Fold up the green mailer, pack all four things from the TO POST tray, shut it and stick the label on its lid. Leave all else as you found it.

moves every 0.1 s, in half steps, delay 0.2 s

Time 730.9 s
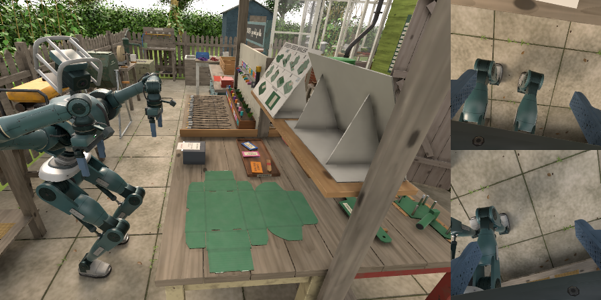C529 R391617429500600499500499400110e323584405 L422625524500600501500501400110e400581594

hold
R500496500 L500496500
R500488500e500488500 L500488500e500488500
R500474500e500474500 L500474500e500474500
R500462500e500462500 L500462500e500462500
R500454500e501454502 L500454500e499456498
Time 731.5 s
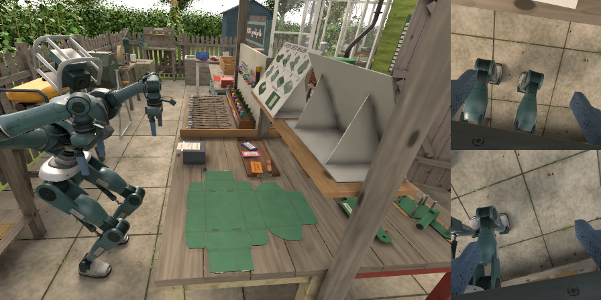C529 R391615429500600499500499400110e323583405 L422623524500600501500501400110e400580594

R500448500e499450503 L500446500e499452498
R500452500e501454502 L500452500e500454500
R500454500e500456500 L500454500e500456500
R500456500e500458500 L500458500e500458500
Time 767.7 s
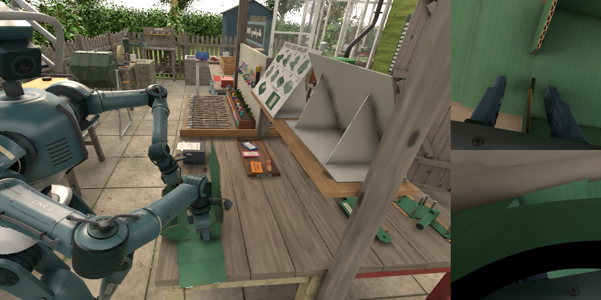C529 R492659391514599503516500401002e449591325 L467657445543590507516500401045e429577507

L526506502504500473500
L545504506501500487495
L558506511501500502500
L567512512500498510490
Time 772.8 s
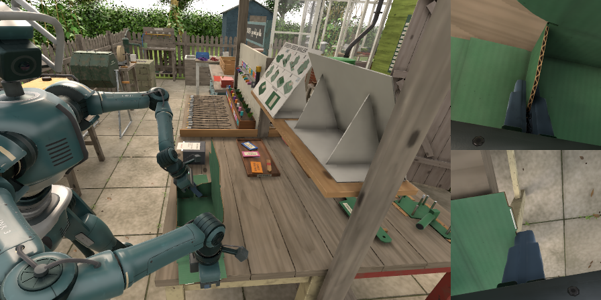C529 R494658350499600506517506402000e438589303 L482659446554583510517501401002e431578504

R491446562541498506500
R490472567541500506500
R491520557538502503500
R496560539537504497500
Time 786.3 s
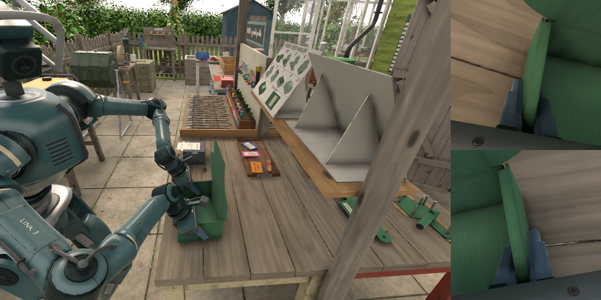C529 R491657391553584510518501402009e441601315 L481656447555583512520501402009e426591509

L502552503
L502552503
R504518492500500493525 L501550504498500501510
R501504494 L502550503498500501503
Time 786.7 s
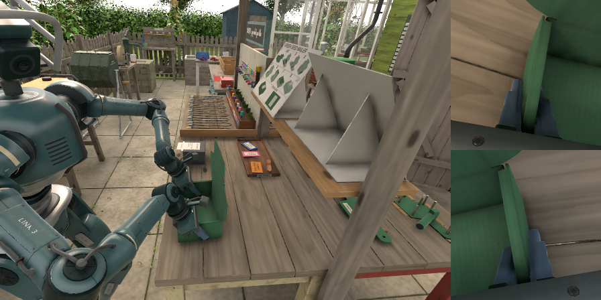C529 R491657391553585510518501402009e441601315 L481657447555582512520501402010e426591508

R497482495499502496500 L502552503
R485446493498500511500 L505550507
R478408493495498525500 L505544507503500493521
R472394490492498534500 L503516508
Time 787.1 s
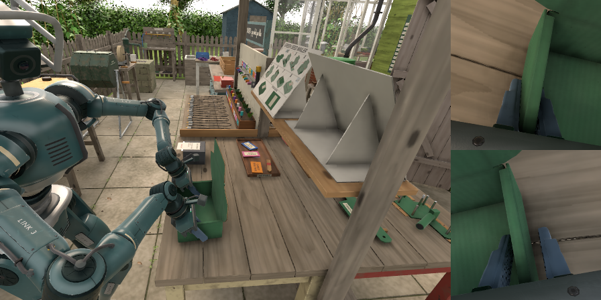C529 R490654390553585509518500402034e441601314 L480658446552585510519500402013e426592508

R472400490493498536500 L499480506502500496500
R482434495497498524500 L487438502500498507500
R492472498 L472400495496500519500
L461390493494502531500
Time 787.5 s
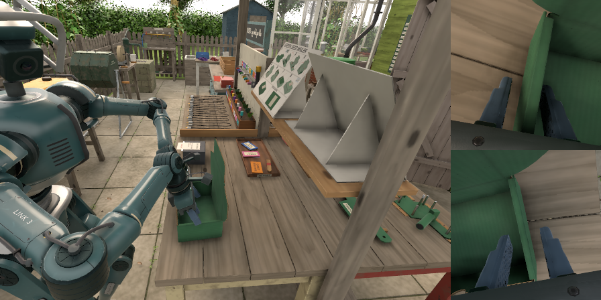C529 R484634389532595507519500402034e444589314 L480656447550586510520500402034e426591509

L458398495494502533500
R500502500 L442436496496504529500
L424480499497506524500
L412502499497508521500
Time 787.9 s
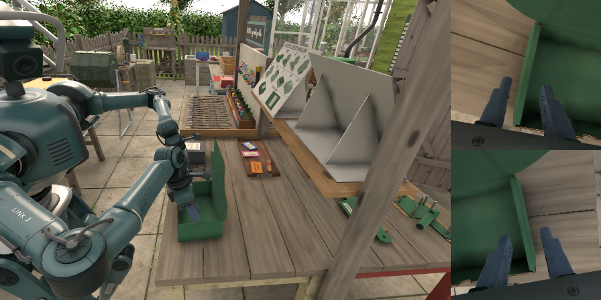C529 R484632389530595506519500402034e445587314 L471634446531595506519500402034e426579512

L412506499497508521500
L412506499497508521500
L420506499496508519500
L448504502499506513500
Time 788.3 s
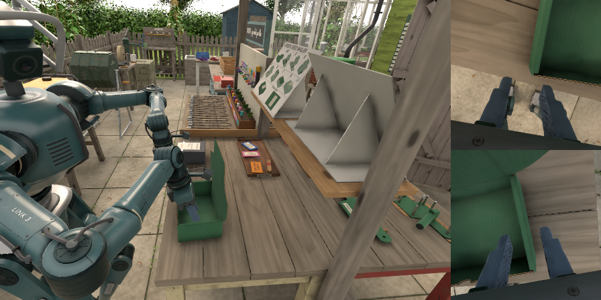C529 R483632389530595506519500402034e445587314 L451634445514599502513500401034e422578516

hold
hold
hold
hold
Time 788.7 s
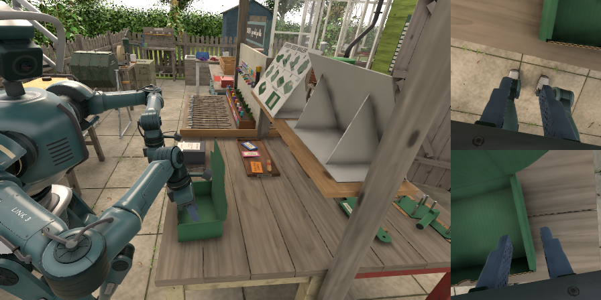C529 R483632389530595506519500402034e445587314 L444634445509600501510501401034e421579517

hold
R499500498 L497500499
hold
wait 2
R500502500 B500502497
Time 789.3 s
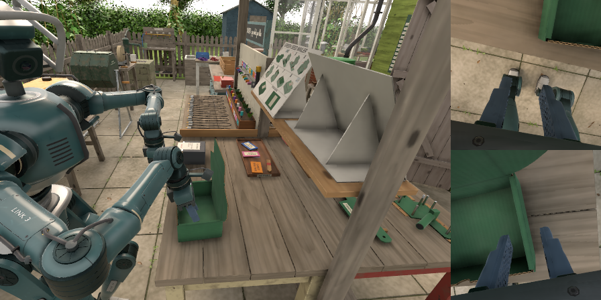C529 R483632389530595506519500402034e445587314 L444634445509600501510501401034e421579517

B502506488
L500500500 B504512475
B505518462
B507523450
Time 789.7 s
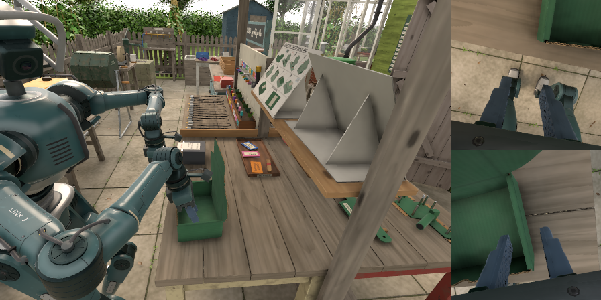C529 R483632387531595506517500401034e443587314 L445634445509600501508501400034e423579518

B509528441
B511531433
B512534427
B512535425
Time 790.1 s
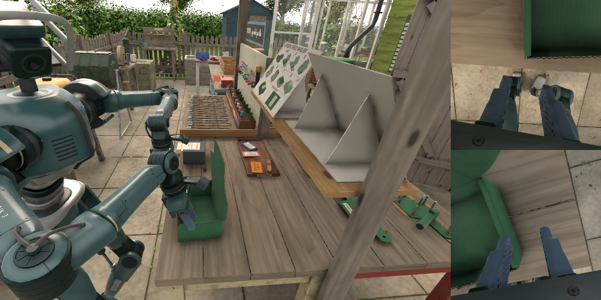C529 R481632379531595501502501400034e432587312 L453634442509600500493501400034e440579517

B512535424
B512534427
B511532431
B510529437
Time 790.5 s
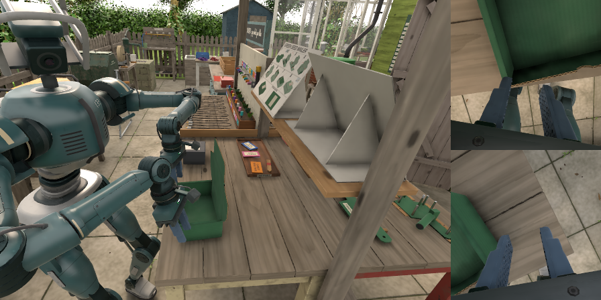C529 R477632368531595494480500402034e415587313 L463634435509600498471501404034e466579512

B508524447
B506520457
B504514470
B502508483
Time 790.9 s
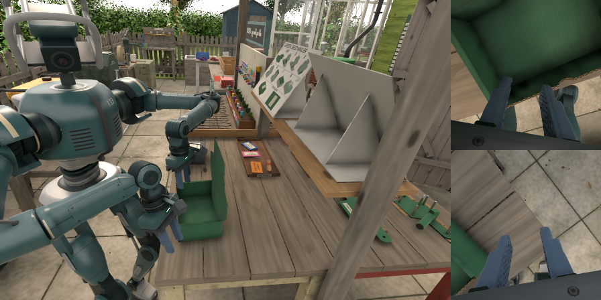C529 R472632359529595489463500407034e400587317 L470634428508600496455501411034e487579502

hold
hold
hold
hold
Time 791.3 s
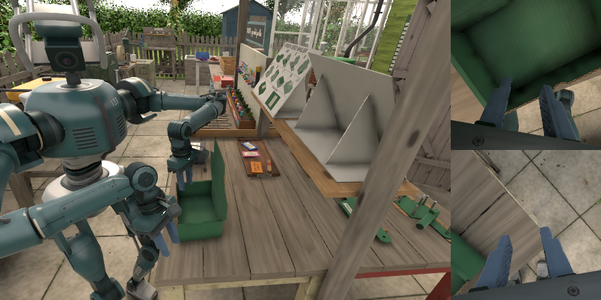C529 R470632358529595488459500409034e395587319 L471634426508600496451501413034e494579499

hold
R490488492505504511496 L495474535497494514534
R480478485510508522500 L491450572494488526500
R476470483513508525500 L496444593492484530500
R476472483513508525500 L502452595494484526500
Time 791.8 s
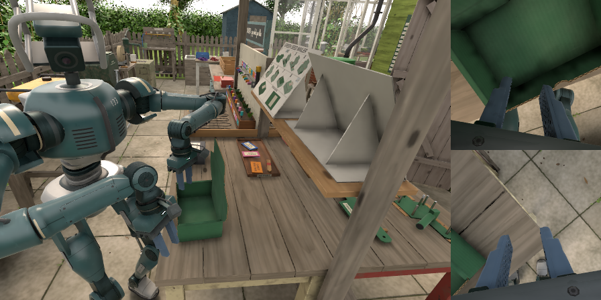C529 R469632357526596489458500409034e396587319 L470632429505600496452498412038e493578502

R476474480513510525500 L512460596495482521500
R479474483511508524500 L523468598494480516500
R487482492507504514500 L536478599495480513500
L546488595496480508500
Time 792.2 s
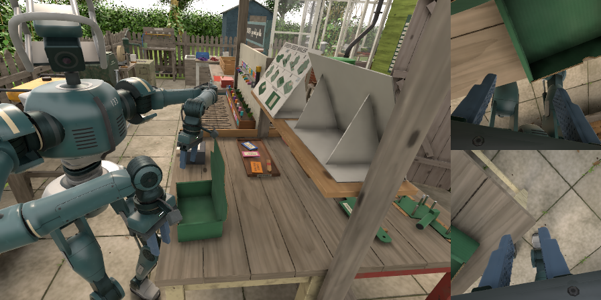C529 R464626353507600497452500412030e396583319 L471622448487598489465485408068e482575529

R499500498 L553496592497480502500
L558502589498480497500
L564510587498482494500
L568514585499482491500
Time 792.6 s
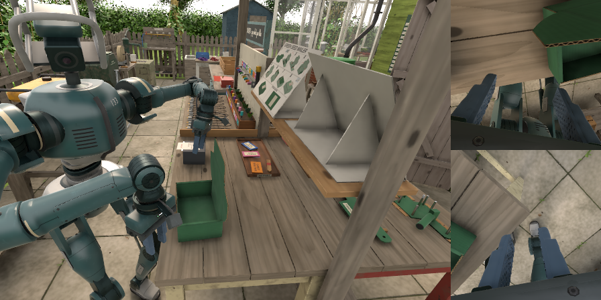C529 R463624352501600500451500413030e397582319 L479619469483597482480478404068e463574549

L570518581502482489500
L572520577503482486500e466500518
L575524574501484484500e473504514
L578526575503484483500
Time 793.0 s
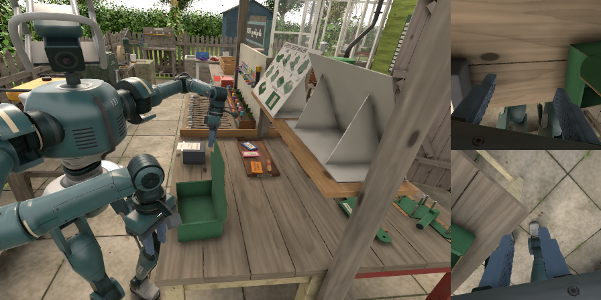C529 R462623352501600500451500413030e396582319 L493621487491597479492478403068e450572557

L578528575505484482500
L576528572506486481500
L577530571508488480500
L579530569510488479500
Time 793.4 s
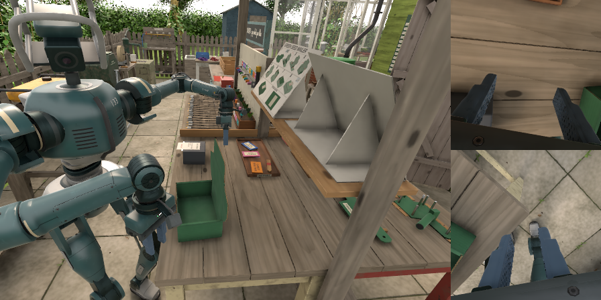C529 R463623352501600500451500413030e396582319 L508627503505598480501480402068e446572559

L579530569514488478500
L576528569516490477500
L576528569520494476500
L572526567523496477500
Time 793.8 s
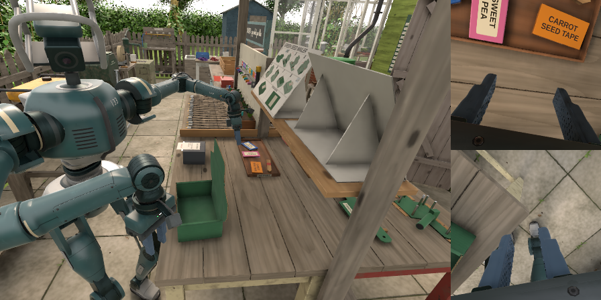C529 R463623352501600500451500413030e396582319 L525633519520597489507487401068e447572559

L547516540517498486500
L519504514505498494500
hold
hold
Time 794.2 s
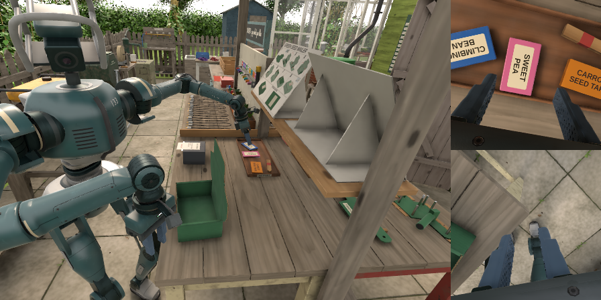C529 R463624352501600500451500413030e396582319 L538638532533594503510500400068e450572557

hold
hold
L499500498
L498500497
hold
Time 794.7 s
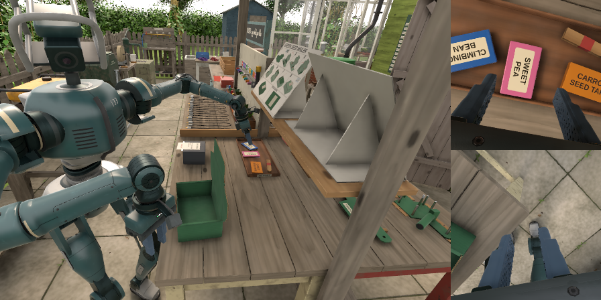C529 R463624352501600500451500413030e396582319 L538638532534594503510500401068e450572557

hold
hold
L502542506500500500504
L502580511
L501586509
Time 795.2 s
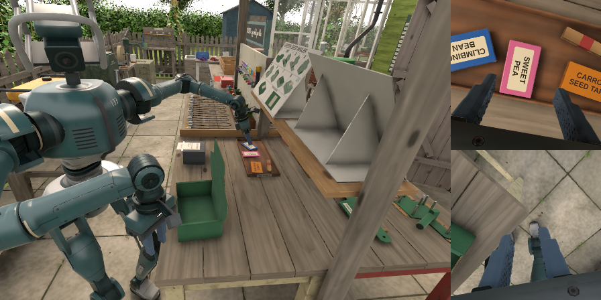C529 R463624352501600500451500413030e396582319 L538638532534594503510500401068e450572557

L499566506
L499550503
L500540500
L500526500
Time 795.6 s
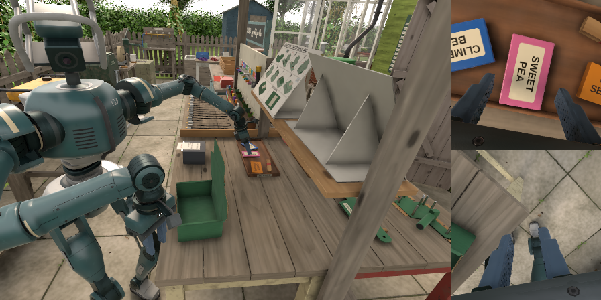C529 R463624352501600500451500413030e396582319 L538653534534594504510500401072e454574555

hold
hold
L498500501500500500479
L500500500
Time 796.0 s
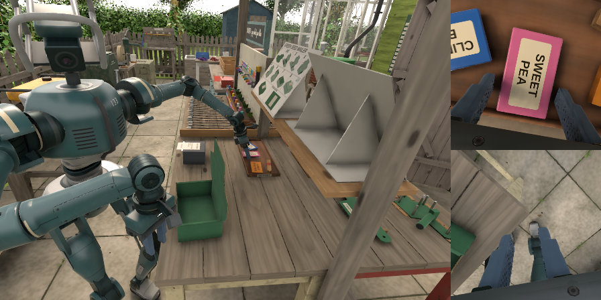C529 R463624352501600500451500413030e396582319 L538659534534594504510500401072e456575554

hold
hold
L500500500
hold
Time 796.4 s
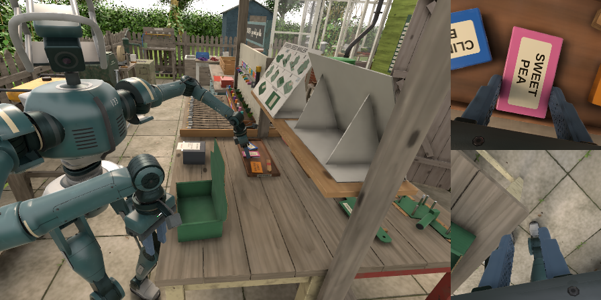C529 R463624352501600500451500413030e396582319 L538659534534594504510500401056e456575554

L500500500500500500493
L500500500500500500504
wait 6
L498500501
hold
hold
hold
L500472500
L497442499
Re501500502 L489416498e466492518
L477410494498500501500e459494521
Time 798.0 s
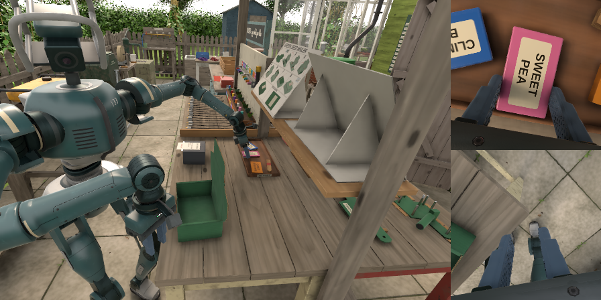C529 R463624352501600500451500413030e396582319 L538657534534594504510500401055e455574555

L461424478493502505500
L446448460488504508500
L433470441484504511500
L425482433481504515500
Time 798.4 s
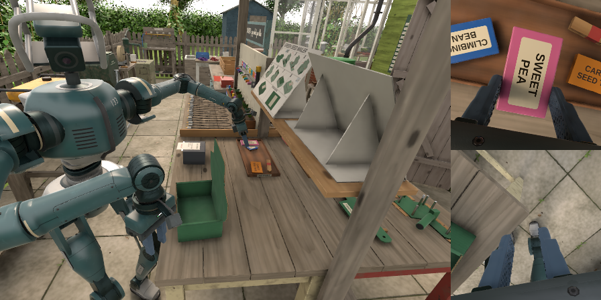C529 R463623352501600500451500413030e396582319 L532639531532595500510497400055e445572559

L421484431481506518500
L418484430483506521500e483506507
L418482430485506525500
L418480433489506527500
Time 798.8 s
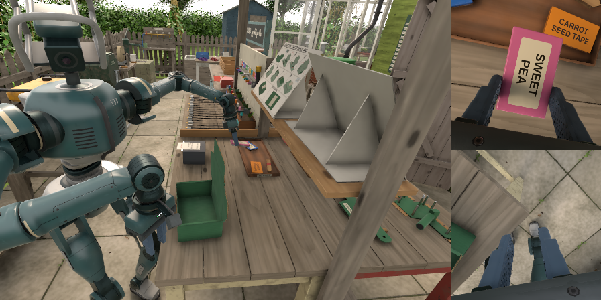C529 R463624352501600500451500413030e396582319 L516634517522597487507485401055e439571561

L417480436492506527500
L416478434493506529500
L418478433496504529500
L418478433499504530500
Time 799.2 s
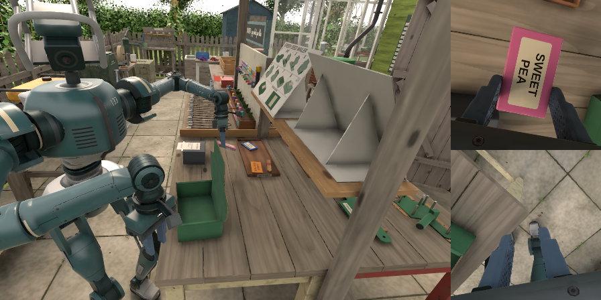C529 R463624352501600500451500413030e396582319 L499630502503598479506479402055e440571561

L421476431502506528500
L426478427505506525500
L429482420507504522500
L438486416510502518500
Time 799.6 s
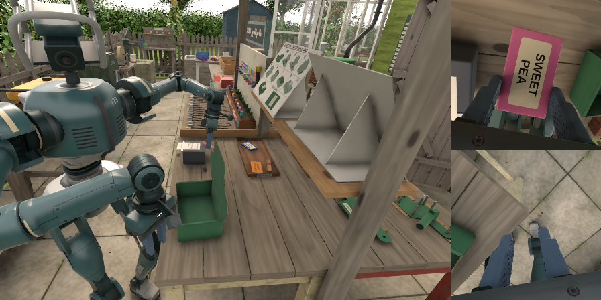C529 R462624352501600500451500413030e396582319 L484626490485597479507479402055e445571559

L448492410511500509500
L460498406512498499500
L475506403512496489500
L488514401514494481500e600512391
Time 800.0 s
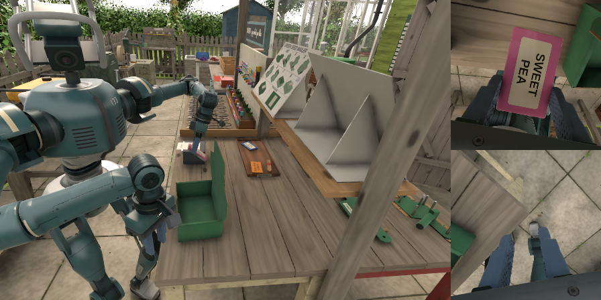C529 R462623352501600500451500413030e396582319 L471623472473595486507488401055e462574550

L502522407511494473500e585504386
R500500500501500502500 L511524413509492467500
L518526420508492466500
L521526425508492466500
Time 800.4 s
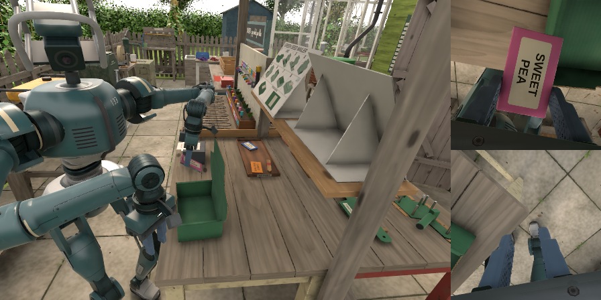C529 R463624352501600500451500413030e396582319 L469625451486599496510497401055e482576529

L524528433505494465500
L526528436504494463500
L526530439504494463500
L525526444505494468500
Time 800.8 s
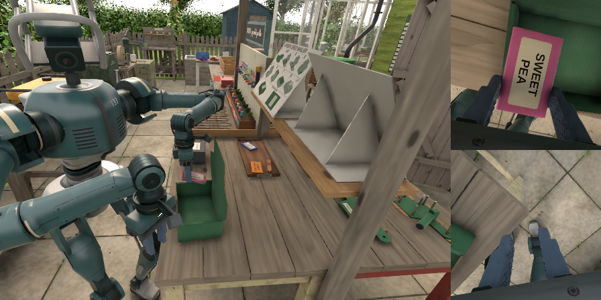C529 R463623352500600500451500413030e397582319 L473631435511599502515500401055e492578505

L516516463503496479500
hold
hold
L499500503500500500500
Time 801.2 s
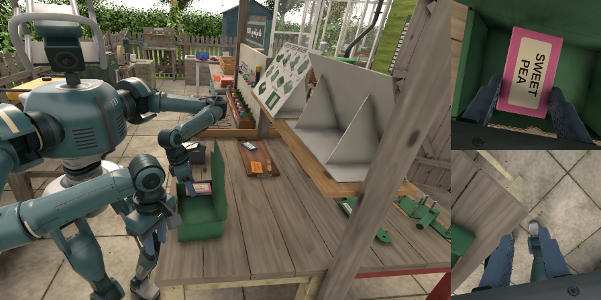C529 R463624352500600500451500413030e397582319 L478636424533594506518500402055e495580488

L500506500
R500500500 L497538499
L497570499500502500500
L496588501
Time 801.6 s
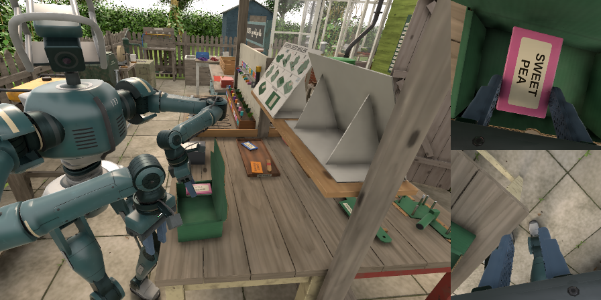C529 R463623352500600500451500413030e397582319 L478637424534594506519500402055e495580487

L497584499
L497568499
L500548500500500500510
L500526500
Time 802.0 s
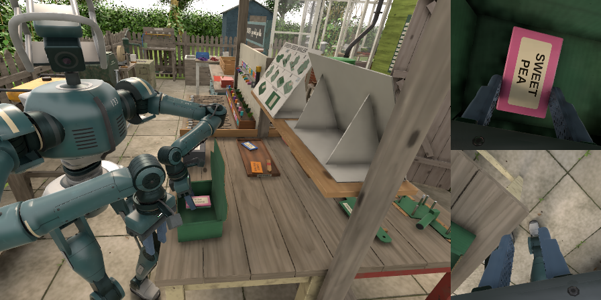C529 R463623352500600500451500413030e397582319 L478653424534594506518500402055e493588486

hold
hold
hold
hold
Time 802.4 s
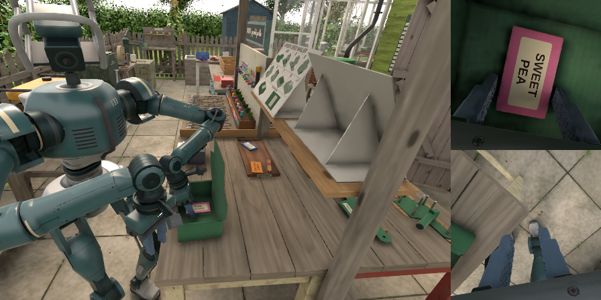C529 R463623352500600500451500413030e397582319 L478660424534594506518500402065e493592486

L500454500
L501408502500500500540
L501388504498502501540
L501392512496502505540
L504404531489506512532
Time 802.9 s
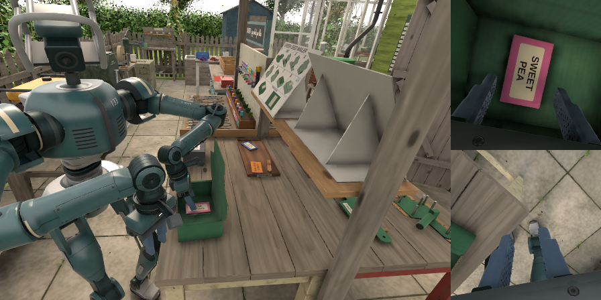C529 R463623352500600500451500413030e397582319 L478647425534594506518500402071e494587487

L507414549482510517500
L508420565478512520500
L508424572474514523500
L512430577476512521500
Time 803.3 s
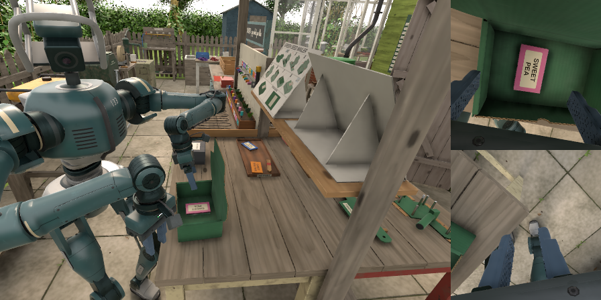C529 R463623352500600500451500413030e397582319 L479625434523597492512489401108e491575509

L515436582478510520500
L520444586481508518500
L523452591483506514500
L528462595485504510500
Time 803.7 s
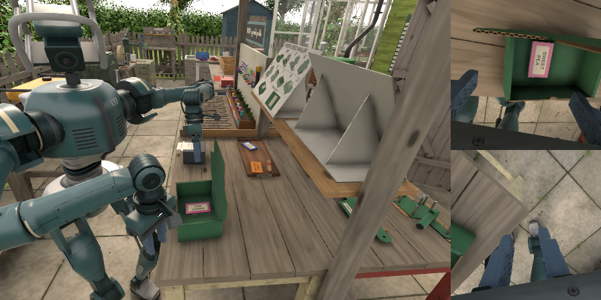C529 R463623352500600500451500413030e397582319 L481613449509597475507475403108e480573533

L533472601488500508500
L537486603492498503500
L541496603496494501500e414504547
L545508600499492496500e428508533
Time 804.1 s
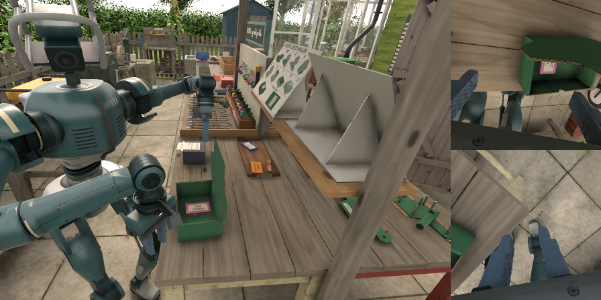C529 R463623352500600500451500413030e397582319 L486605469501594465507465407108e458573553

L548518598503488493500e438506526
L549528597506486491500e446504520
L551534596508484490500
L552538593510482490500
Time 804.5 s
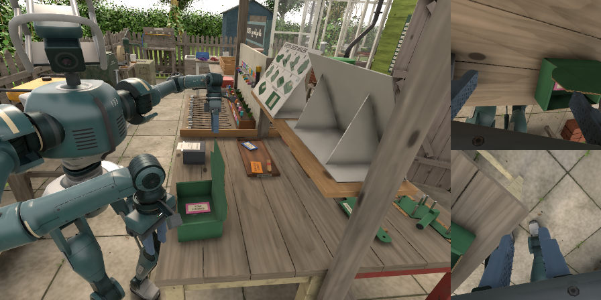C529 R463623352500600500451500413030e397582319 L495607490507593464513464408108e441574561

L552540590512482489500
L554544589514482488500
L556546585516480489500e492498503
L556548585518480488500
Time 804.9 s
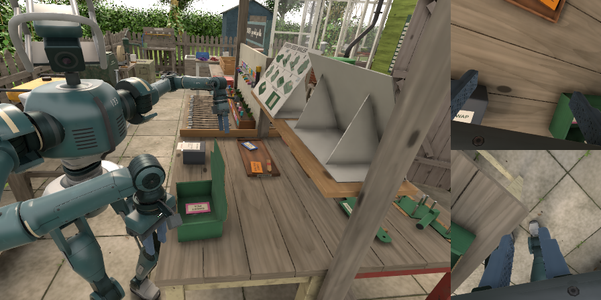C529 R463623352500600500451500413030e397582319 L506616510517595473522469407108e432573563

L558548584519480489500
L558546584519478492500
L561544582519478492500e525500495
L561544582522480493500e539504490
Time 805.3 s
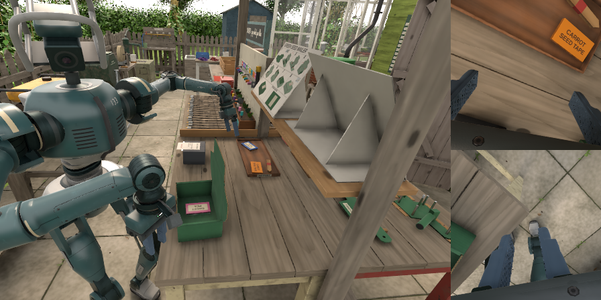C529 R463623352500600500451500413030e397582319 L517626529527596488533479408108e432572563

L561542582524480496500e543502488
L564540582523480499500e556506483
L560534577522480500500
L540520548514488500500
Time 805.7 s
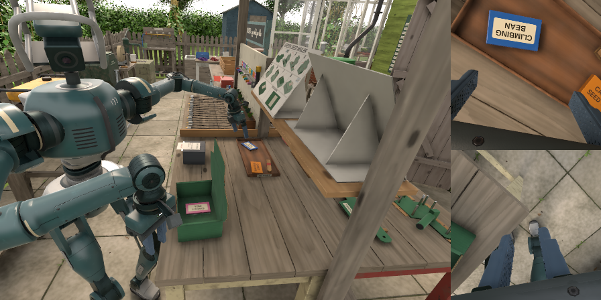C529 R463623352500600500451500413030e397582319 L529635547530595508546493412108e439572561

hold
L502500499502498499500
hold
L502500499500500500500
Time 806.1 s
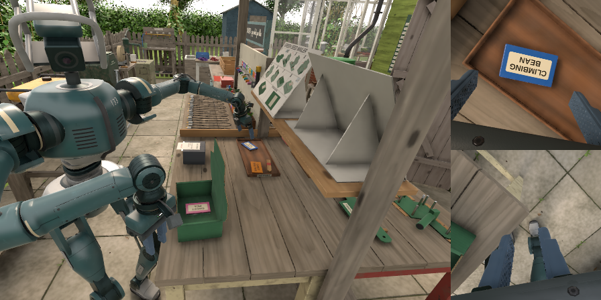C529 R463623352500600500451500413030e397582319 L536639556529594518552500415108e447573558

hold
hold
L517538508500502500500
L532576515
